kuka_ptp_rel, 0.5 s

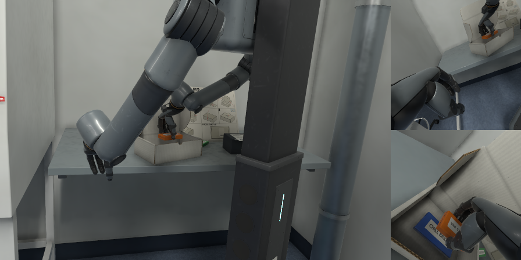R joints 29 35 -89 103 -5 -86 98, 406 -78 896, -3 -22 -97, 99 -14 0, 45, tips 17 17 124, 26 78 125, 6 79 125, -15 77 121. L joints -51 44 -8 95 -45 29 76, 219 341 879, 8 -28 -96, -93 32 -17, 28, tips 16 -25 124, 25 -68 125, 6 -69 125, -15 -69 121. Torso joints 873. Base. Camera -540 841 1224, 64 -74 -22, -74 -67 8

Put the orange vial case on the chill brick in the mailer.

R: PTP_REL {A1 -0.85, A2 -4.55, A3 -2.13, A4 -11.27, A5 -1.37, A6 6.60, A7 3.04}
R: GRIP(30.2)
L: PTP_REL {A1 0.19, A2 0.00, A3 -0.07, A4 -0.21, A5 0.02, A6 0.05, A7 0.02}
